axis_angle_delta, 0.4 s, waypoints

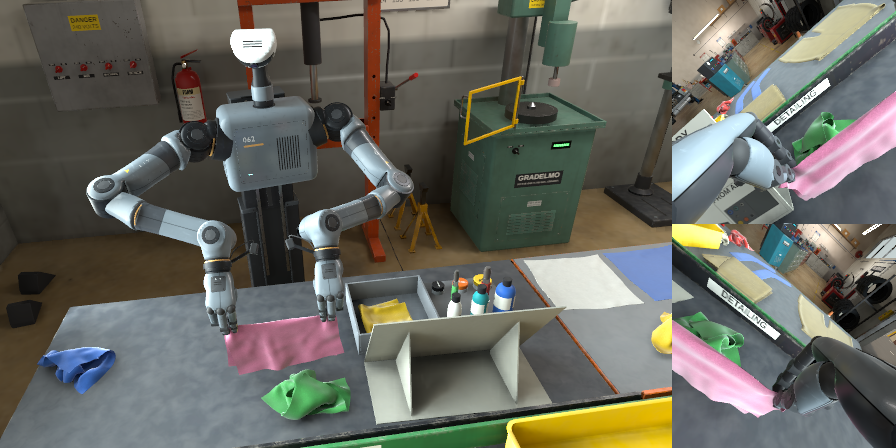R 585 -217 991, 2 -1 -100, 98 -18 2, 0, tips 15 36 125, 24 50 125, 6 50 125, -14 43 57. L 623 9 992, 2 0 -100, -98 18 -2, 0, tips 16 -38 125, 24 -50 125, 6 -48 124, -14 -43 56. Base. Camera 1518 -219 1782, -83 24 -50, 30 95 -4

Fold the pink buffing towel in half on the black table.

right position: -1.2 0.2 -3.7; rotation: -0.09 -1.00 -0.01 4.0; gripper: 0.0; thumb: 0.5 3.2 -1.4; index: -0.1 -1.5 -0.7; middle: 0.0 -1.5 -0.9; ring: 0.0 0.0 0.0
left position: -1.3 0.2 -3.7; rotation: -0.23 -0.97 0.00 3.8; thumb: 0.4 -3.2 -1.4; index: -0.1 1.5 -0.6; middle: 0.0 1.1 -0.6; ring: 0.0 0.1 0.1
base: 0.0 0.0 0.0
